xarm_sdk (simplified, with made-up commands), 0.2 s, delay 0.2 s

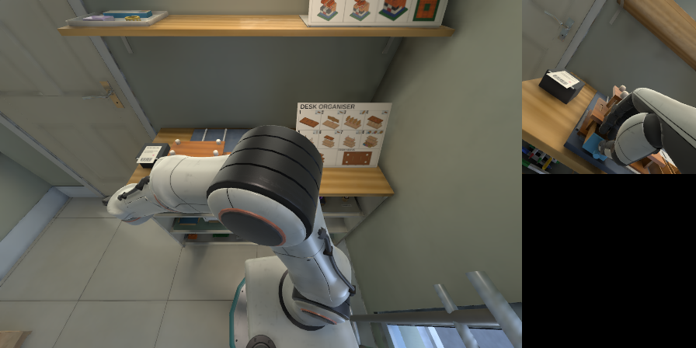R 499 430 92, 39 -4 -92, 91 -11 40, 11, tips 21 49 177, 34 82 178, 9 81 179, -14 61 80, -31 59 73. Base. Camera 17 149 655, 64 -8 -77, -12 -99 0
arm.set_servo_cartesian([498.6, 429.6, 91.5, 156.6, -0.1, 83.4])
arm.set_gripper_position(68)
arm.move_thumb(20.9, 49.1, 177.3)
arm.move_index(34.0, 81.6, 178.2)
arm.move_middle(8.7, 80.9, 178.9)
arm.move_ring(-14.2, 60.7, 80.2)
arm.move_little(-31.5, 59.4, 72.6)
base.move(0.0, 0.0, 0.0)

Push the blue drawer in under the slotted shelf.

arm.set_servo_cartesian([469.9, 432.9, 95.7, 155.9, -7.1, 70.5])
arm.set_gripper_position(59)
arm.move_thumb(20.9, 51.0, 177.2)
arm.move_index(34.0, 81.8, 178.2)
arm.move_middle(8.7, 81.5, 177.9)
arm.move_ring(-14.2, 59.5, 87.4)
arm.move_little(-30.7, 56.7, 78.2)
base.move(0.0, 0.1, 0.0)
